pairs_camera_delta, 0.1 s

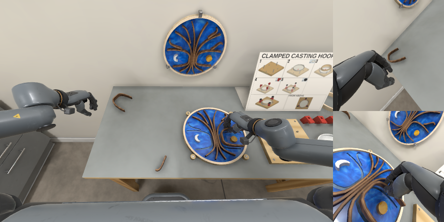R 289 80 626, -5 52 85, -24 -84 49, 0, tips 17 38 123, 24 55 124, 6 54 124, -13 42 57. L -335 -3 592, 0 59 81, -25 78 -57, 15, tips 17 -31 124, 25 -62 125, 6 -62 124, -13 -41 67. Base. Camera 608, 0 -59 -81

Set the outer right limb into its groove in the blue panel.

R: position x=+0 y=+4 z=+2 rotation rx=-0.5 ry=+0.4 rz=-0.3 grip=-1 thumb thumb_x=+4 thumb_y=+26 thumb_z=-12 index index_x=-1 index_y=-14 index_z=-6 middle middle_x=+0 middle_y=-12 middle_z=-6 ring ring_x=+0 ring_y=-1 ring_z=+0 | L: position x=+0 y=+0 z=+0 grip=+1 thumb thumb_x=-1 thumb_y=+0 thumb_z=+0 index index_x=+1 index_y=+0 index_z=+0 ring ring_x=+0 ring_y=+0 ring_z=+0 | base forward=+0 left=+0 turn_left=+0.0
